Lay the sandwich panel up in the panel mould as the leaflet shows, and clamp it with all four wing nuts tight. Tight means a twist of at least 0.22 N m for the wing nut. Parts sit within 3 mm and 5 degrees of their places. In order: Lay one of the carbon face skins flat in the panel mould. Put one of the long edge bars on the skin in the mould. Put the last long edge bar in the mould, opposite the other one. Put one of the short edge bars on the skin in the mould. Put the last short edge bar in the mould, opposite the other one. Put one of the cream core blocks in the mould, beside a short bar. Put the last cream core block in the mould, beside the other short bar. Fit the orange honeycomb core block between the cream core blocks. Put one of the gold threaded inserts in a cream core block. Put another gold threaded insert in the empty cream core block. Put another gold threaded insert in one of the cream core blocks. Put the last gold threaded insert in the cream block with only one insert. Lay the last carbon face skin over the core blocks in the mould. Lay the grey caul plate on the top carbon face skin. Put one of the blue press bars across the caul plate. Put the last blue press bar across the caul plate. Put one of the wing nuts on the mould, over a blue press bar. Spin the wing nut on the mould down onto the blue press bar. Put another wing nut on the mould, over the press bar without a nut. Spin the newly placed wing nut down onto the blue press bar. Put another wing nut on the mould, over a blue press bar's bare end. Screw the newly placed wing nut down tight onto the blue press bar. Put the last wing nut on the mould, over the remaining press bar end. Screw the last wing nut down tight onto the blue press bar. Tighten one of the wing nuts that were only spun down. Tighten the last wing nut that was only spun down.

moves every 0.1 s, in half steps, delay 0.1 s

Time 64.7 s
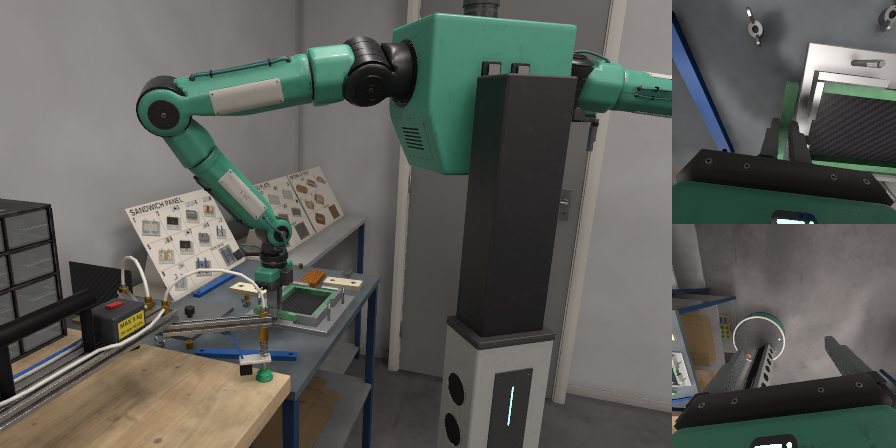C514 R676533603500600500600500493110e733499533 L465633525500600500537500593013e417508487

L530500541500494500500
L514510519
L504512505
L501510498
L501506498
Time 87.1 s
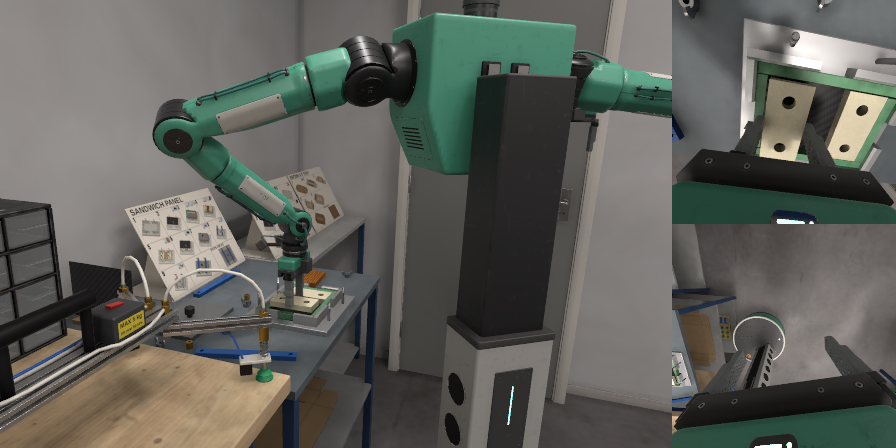C514 R676533604500600500600500493110e733499533 L474633543498600500532500595054e418519499

L497504496
L501506498
L504506497502500501500
L504504497
L502506496
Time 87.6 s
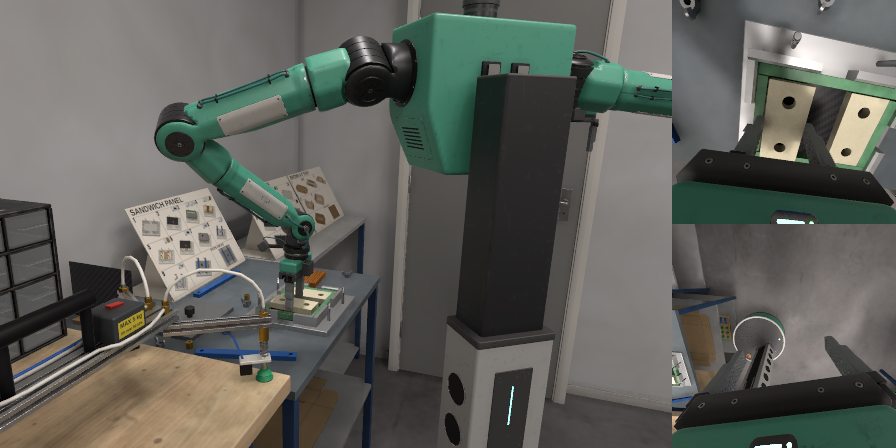C514 R676533604500600500600500493110e733499533 L474635543495600502531500595054e419521500

L499508497499500497500
L498508499497500494500
L498506499497500494500
L498506499498500495500
L498506499
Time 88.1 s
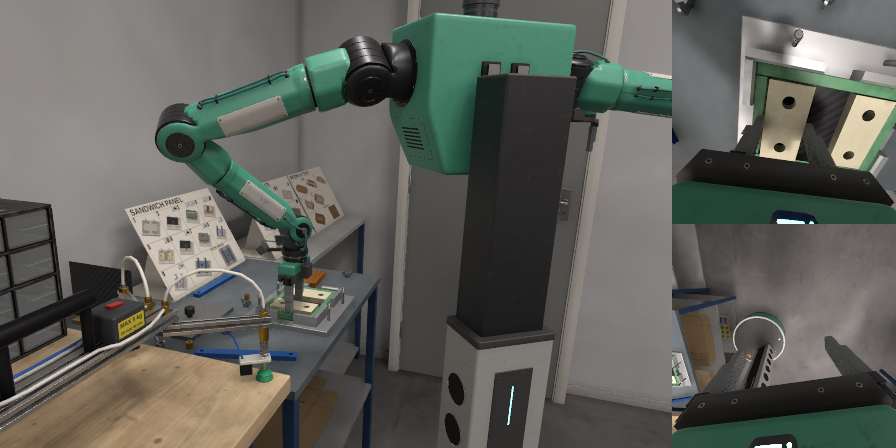C514 R676533604500600500600500493110e733499533 L474637543499600500532500595054e419521500

L499506497
L501504498
L501506498
L501508498
L499500497500500500500
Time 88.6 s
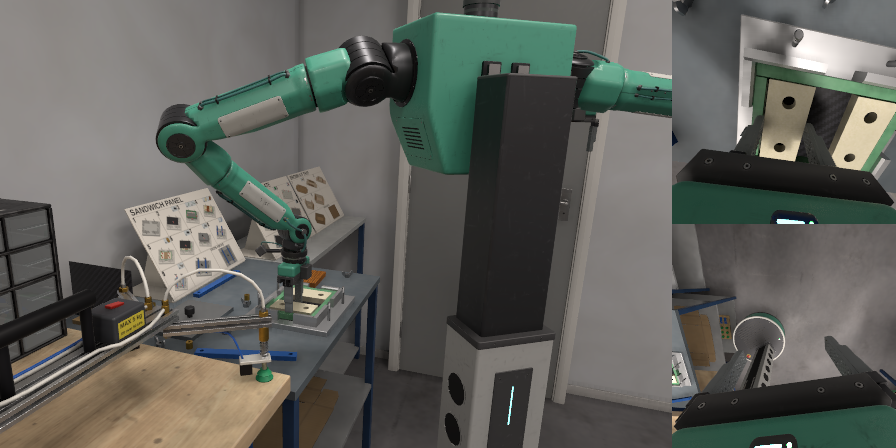C514 R676533604500600500600500493110e733499533 L474637543499600499532501595054e419522500

L501498498503500499500
hold
L499500497
hold
hold
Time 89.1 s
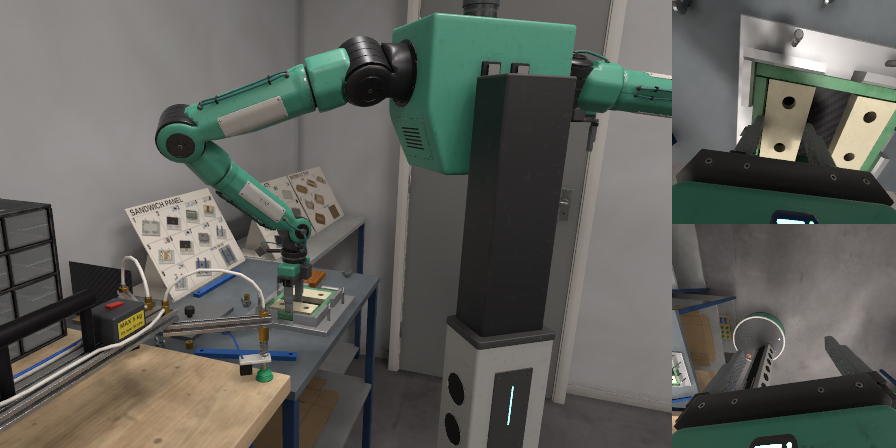C514 R676533604500600500600500493110e733499533 L474637543499600500532500595054e419521500

L499498493
L499498490500500500510
L498498492501500498509
hold
L501498498500500500500
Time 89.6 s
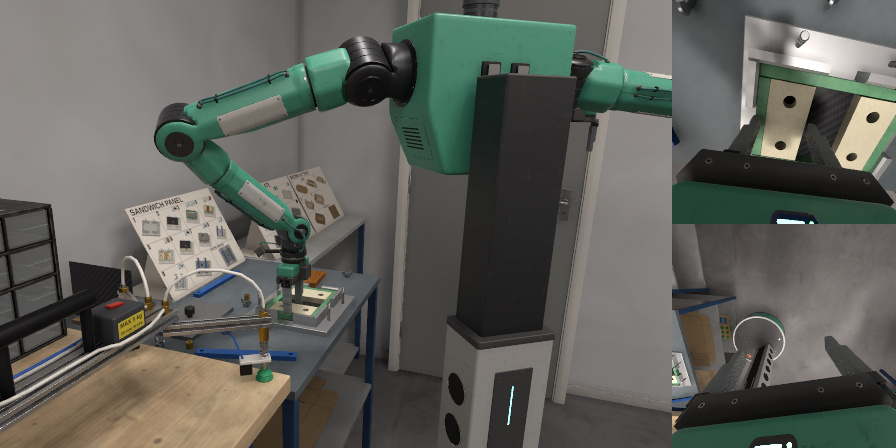C514 R676533604500600500600500493110e733499533 L473637542500600500531500595063e419521499

hold
hold
hold
hold
L499476502500502500500
L500454512500508500500
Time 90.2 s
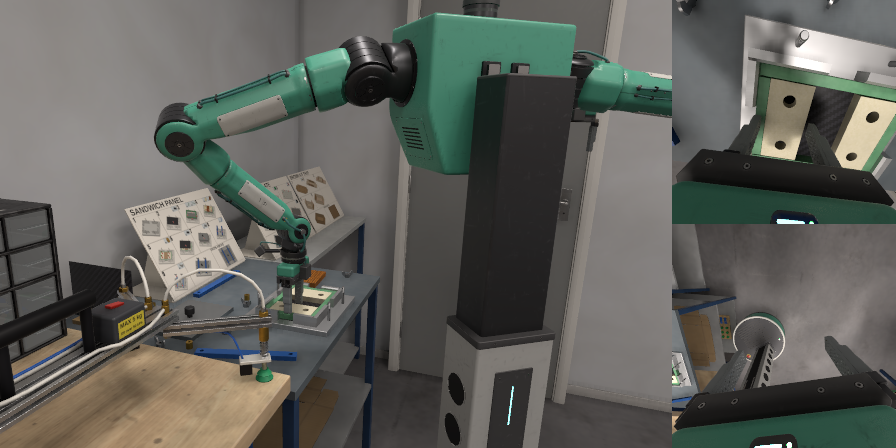C514 R676533604500600500600500493110e733499533 L473637542499600500531500595063e419521499

L505458546500528500500
L510478581500548500503
L512492602501560498500e508516577
L512496607501562498500
L512498607500564500500
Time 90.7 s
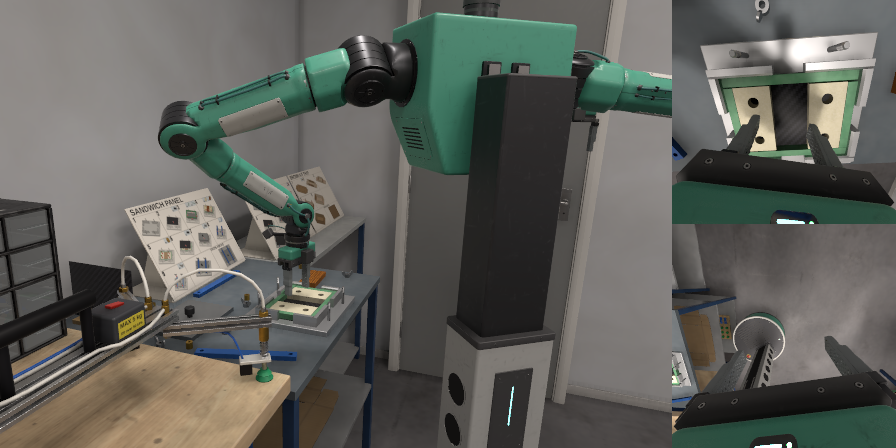C514 R676533603500600500600500493110e733499533 L475630557500600500559500581066e419520507

L514498603500564500500
L512498602503562499500
L511498604503562499504e524502589
L512498607500564500500
L512496607500564500500
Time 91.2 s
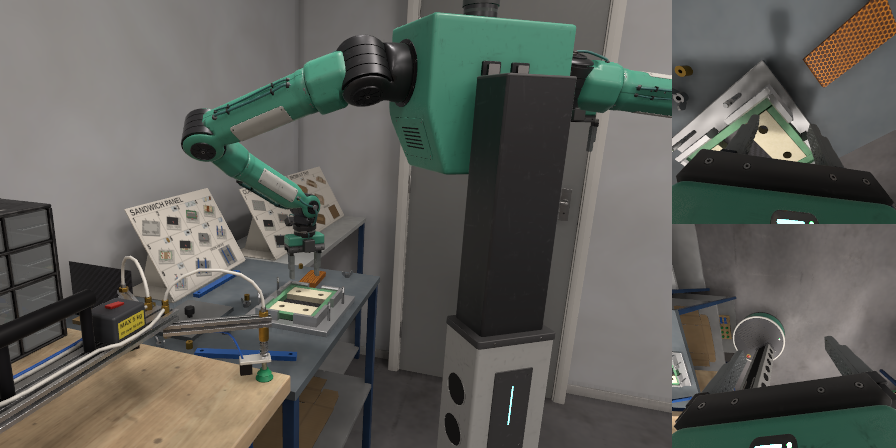C514 R676533603500600500600500493110e733499533 L479629585500600500593500536070e425523530

L511496604501562498500
L512498600503560499500
L509498583503550499500
L507496563503538499503
L502498533502522501500
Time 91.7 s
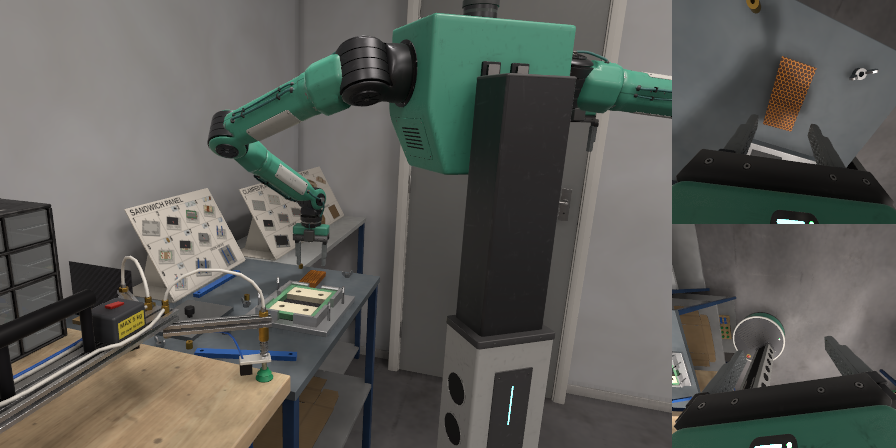C514 R676533604500600500600500493110e733500532 L483629612500600500598500482070e434524550

hold
hold
hold
L499498497
hold
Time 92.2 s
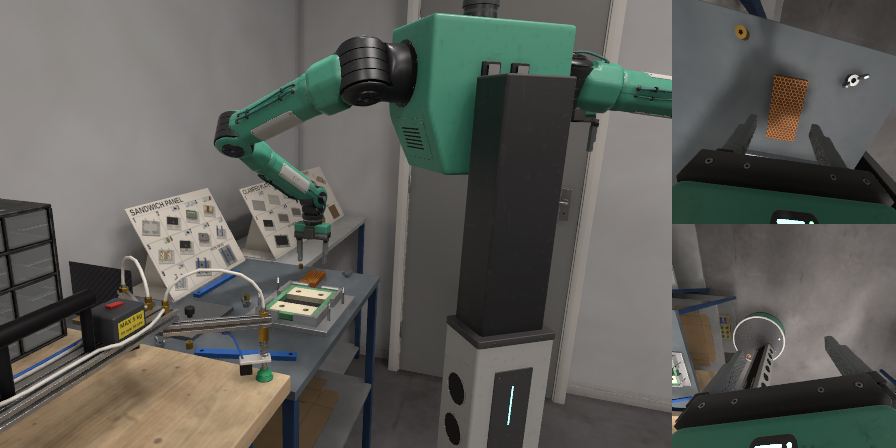C514 R676533604500600500600500493110e733500532 L483629617500600500596500473073e436524553

hold
hold
hold
L497498496
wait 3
L500518500e510506510
